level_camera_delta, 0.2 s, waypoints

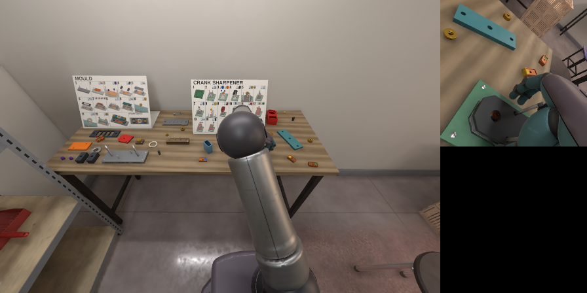R 202 585 574, 0 100 -3, 100 0 0, 68, tips 15 5 125, 24 89 126, 6 88 125, -10 40 65, -22 39 60. Base. Head 0 45. Camera 1417, 0 71 71, 100 0 0

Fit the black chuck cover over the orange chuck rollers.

R499472500500500500501t500500500i500500500m500501500r500500501l500500500 B500500500
